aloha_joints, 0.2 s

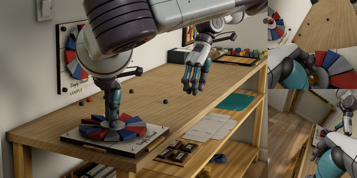R joints 116 46 -125 127 93 -28 -27, 451 -35 119, 0 0 -100, -11 99 0, 40, tips 22 27 153, 29 88 155, 6 89 155. L joints 74 77 -83 119 69 -33 1, 546 306 62, 0 0 -100, -71 70 0, 39, tips 21 -28 153, 34 -87 155, 9 -87 155. Torso joints 510. Base. Camera -402 1255 531, 65 -72 -27, -74 -67 2
[1.294, 1.351, -1.454, 2.083, 1.202, -0.581, 0.016, 0.33, 0.021, -0.028, 0.153, 0.034, -0.087, 0.155, 0.009, -0.087, 0.155, 2.028, 0.795, -2.176, 2.211, 1.631, -0.493, -0.464, 0.34, 0.022, 0.027, 0.153, 0.029, 0.088, 0.155, 0.006, 0.089, 0.155, 0.510, 0.000, 0.000, 0.000]

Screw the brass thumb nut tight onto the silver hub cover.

[1.290, 1.350, -1.456, 2.083, 1.195, -0.578, 0.018, 0.32, 0.021, -0.028, 0.153, 0.034, -0.087, 0.154, 0.009, -0.087, 0.154, 2.029, 0.795, -2.175, 2.210, 1.632, -0.493, -0.464, 0.34, 0.022, 0.027, 0.153, 0.029, 0.088, 0.155, 0.006, 0.088, 0.154, 0.509, 0.000, 0.000, 0.000]
